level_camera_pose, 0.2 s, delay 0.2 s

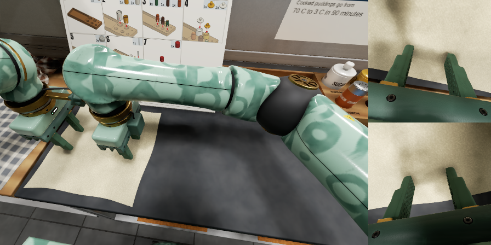R -129 365 193, -1 100 -1, 15 1 99, 45. L -283 364 217, 0 100 0, -14 0 -99, 44. Base. Head 8 54. Camera 385, 0 81 58, 100 0 0
R468591298499600499515501599045 L429591304500600500486500401044 B500500500 E500500

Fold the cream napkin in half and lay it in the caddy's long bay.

R468594298499600499515501599045 L429593304501600500486500401044
